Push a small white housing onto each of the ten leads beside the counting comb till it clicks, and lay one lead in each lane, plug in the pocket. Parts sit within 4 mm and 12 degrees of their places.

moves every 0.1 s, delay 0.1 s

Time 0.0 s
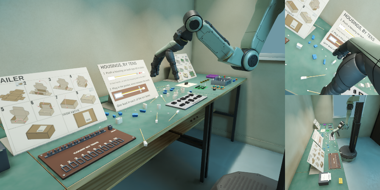C515 R526532469500600500426500568115t519487648i527625649m505626650r484626645e622517476

hold
Rm500498500
Ri497500500m500477498r500488501
Ri495500500m501448482r500451492
Ri493500499m502437455r502431465
Rm502456451r503443438
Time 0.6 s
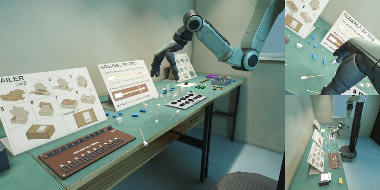C515 R526532469500600500426500568111t519487648i525625649m505609649r484617646e622517476

Rm502482466r504475447
Rm501496487r501495472
Rm500498492
Ri500501500m500500494
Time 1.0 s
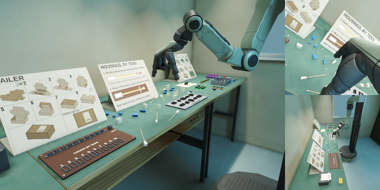C515 R526532469500600500426500568081t520487647i520621650m508553595r487549582e622517476

R495502495500496500500t500503501i500497500m500500496
R488506487500490500500t500507501i500493500
R480510478500483500500t500510501i500491500
R473514471500477500500t500510500i500491500
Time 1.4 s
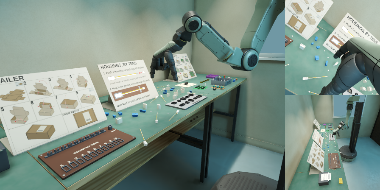C515 R523534466500600500422500562075t520490648i520616650m508553590r487548580e621517475

R468516465499473501500t500510500i500491500
R466516463499471501500t500510500i500490498
R465517462499471501500t500510500i500489492
R465517461499470501500t500510495i501490486
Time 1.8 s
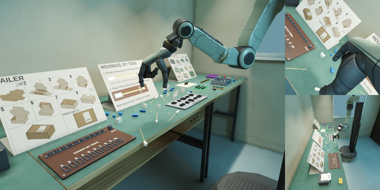C515 R509540452501600501404501527055t520504649i520604649m508553590r487548580e615514473

R467516464499472501500t500511488i502491484
R470514468498475501500t501510484i502492489
R475511474498479502500t501507486i501491495
R482508481499485502500t501507491i501490499
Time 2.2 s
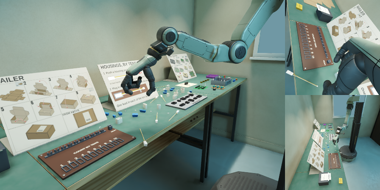C515 R494548437502600501401502485033t521519637i522589632m508553590r487548580e603506471

R490504489499491501500t501508496i501490500
R496501495t501509499i501490500
R499500499499499501500t501507500i501495500
Rt501506500i501495500
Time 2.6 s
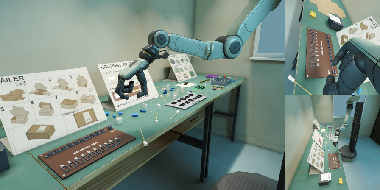C515 R488550431501600501404501470017t522528629i523577631m508553589r487548580e597502469

Rt500507500
Rt500509500i500497500
Rt500500498i500496498m500500499r500500499
Rt500497500i500499500m500500501
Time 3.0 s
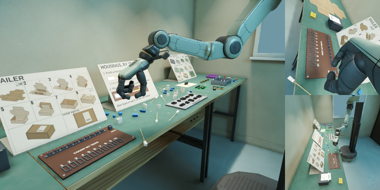C515 R489550431500600500405500470005t522538629i524572631m508553589r487548580e598502470

Rt500499500m500500501
Rt500503501
Rt500505500
Rt500504498i500496498m500500499
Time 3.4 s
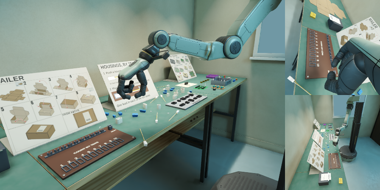C515 R489550431500600500405500470005t522538629i524571631m508552590r487548579e598502470

Rt500502500i500501500
Ri500501500
hold
Rm500500501
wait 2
R507500509
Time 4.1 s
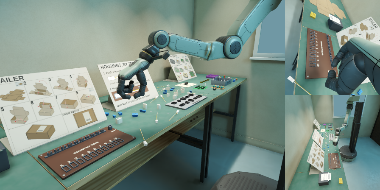C515 R489550431500600500405500470002t523541629i524571630m508552590r487548579e598502470

R515500518
R522500525
R526500530
R529501534
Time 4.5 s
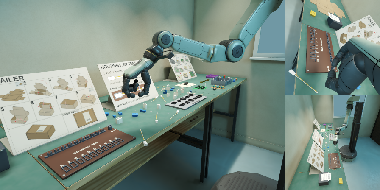C515 R494550438500600500405500470002t523541629i524571630m508552590r487548579e604507473

R530501534
R528500532
R524500529
R518500522
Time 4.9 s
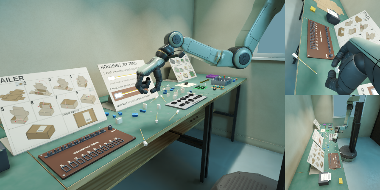C515 R508550452499600500405499470002t523541629i524571630m508552590r487548579e617515481

R513501516
R506501508
hold
R500500500
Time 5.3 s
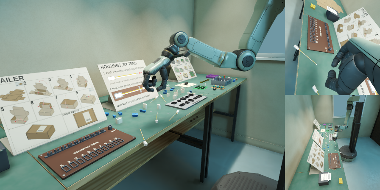C515 R514550459500600500405500470002t523541629i524571630m508552590r487548579e623518484

hold
R501500501500502500500
R505505506500510500500
R509511511500519500500
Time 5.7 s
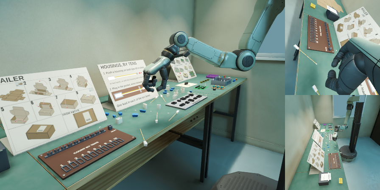C515 R514550459500600500404500471002t523541629i524571630m508552590r487548579e623518484

R511514514500525500500
R512515516500528500500
R512516517500529500500
R512516517501529500500
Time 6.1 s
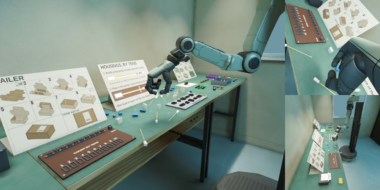C515 R518555464500600499400500501002t523541629i524571630m508552590r487548579e631521483

R513516517501529500500
R513516517501529500500
R513517516501529500500
R513516516501529500500
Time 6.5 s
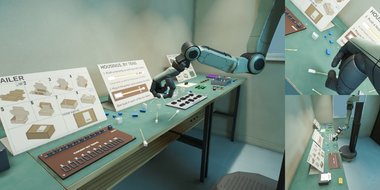C515 R525563472500600499413500549002t523541629i524571630m508552590r487548579e635522482

R513516517501529499500
R512516517500529499500
R512516516500529499500
R512516517501529499500
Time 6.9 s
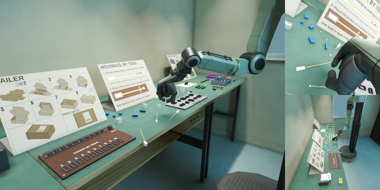C515 R531570479499600499443500582002t523541629i524571630m508552590r487548579e634522481

R513516517501529499500
R513516517501529499500
R512516517500529500500
R512516516500528499500
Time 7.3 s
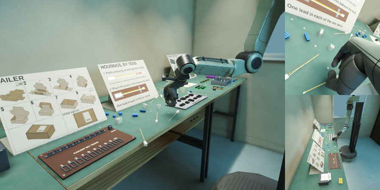C515 R537577487500600500484500599002t523541629i524571630m508552590r487548579e629520480

R509514512500522499500
R506511508500515499500
R504506504501508499500
R501502501
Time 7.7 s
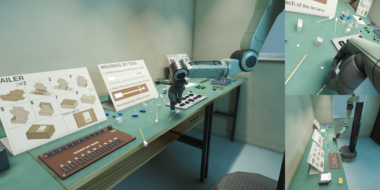C515 R541584492500600500518500598002t523541629i524571630m508552590r487548579e623518480

hold
hold
R492506503
R484513505499500500500
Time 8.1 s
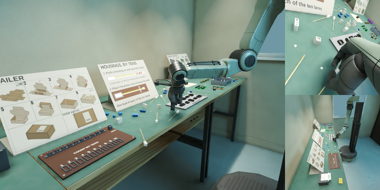C515 R541584492500600500520500598002t523541629i524571630m508552590r487548579e623518480

R486516504
R492515503
R497508501
R500502500500500501500
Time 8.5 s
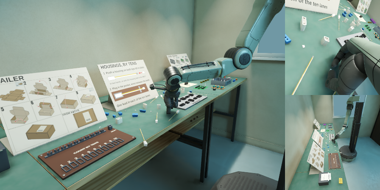C515 R536591494501600500520500598002t523541629i524571630m508552590r487548579e616515480

hold
hold
Rt500502499i500499500
Rt500505499i501495500
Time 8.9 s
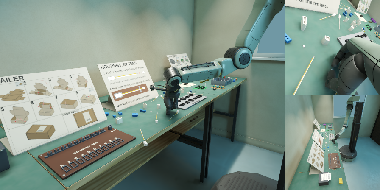C515 R536591494500600500520500598002t523541629i524571630m508552590r487548579e616515480

Rt500505500
Ri500495500
Rt500503500i500495500
Rt500503500
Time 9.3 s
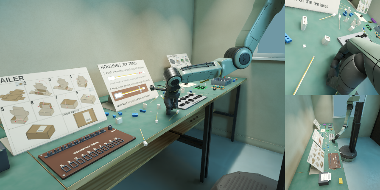C515 R536591494500600500520500598000t523546629i525566631m508552590r487548579e616515480

Rt500501499i500499499m500500499
Rt501503497i501497497m500500497r500501498
Rt501505496i501495496m500499496r500500496
Rm500500496
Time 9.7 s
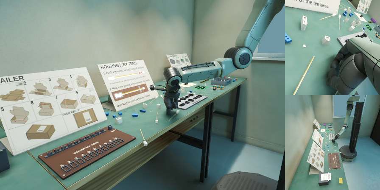C515 R536591494500600500520500598000t522546629i525566631m508552589r487548579e616515480

Ri501494497m500500496r500500497
Rm500500496r500500497
R500497500m500500496r500500497
R499486500m500500496r500501497
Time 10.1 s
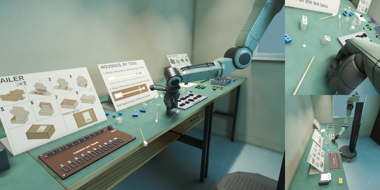C515 R536591494500600500520500598000t522545628i525565631m508552583r487549574e616515480

R501476501500499500500m500500496r500501497
R511473505501494499500
R523475509503488497500m500501497r500501497
R529476511503484497500
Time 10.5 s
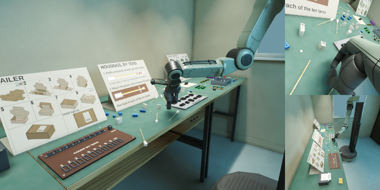C515 R537582495500600500516500599000t522545628i525565631m508552578r487549570e621517481

R533479514503482497500
R536481516503481497500m500501499r499502499
R537483521501481496500
R538486530497482496500
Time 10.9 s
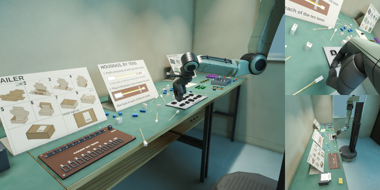C515 R552572501504600505490496599000t522545628i525565631m508554576r487551568e641523485

R538489535494484496500
R534493535492487496500
R529495533492489495500
R526496532492490495500
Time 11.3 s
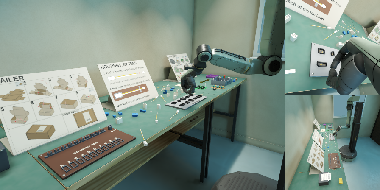C515 R568567514509600497466506594000t522545628i525565631m508554576r486552568e662525489

R524497531493491495500
R524497530493491495500
R524496530493491495500
R523495531494492497500
